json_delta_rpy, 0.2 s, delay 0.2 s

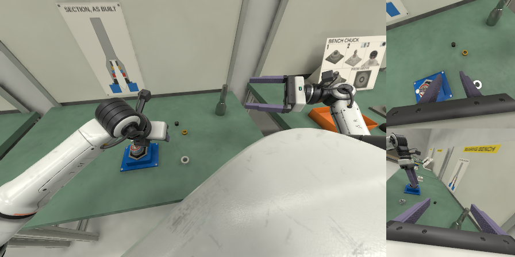R 325 -522 1026, 87 46 -17, 49 -83 27, 128. L 459 -158 907, 35 -36 -87, -71 -70 0, 57. Base. Camera 130 -52 1301, 52 -45 -73, -65 -76 0

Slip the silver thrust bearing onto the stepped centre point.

{"left": {"position": {"x": -33.0, "y": -16.5, "z": -17.8}, "rotation": {"roll": -0.5, "pitch": -0.2, "yaw": -3.4}}}
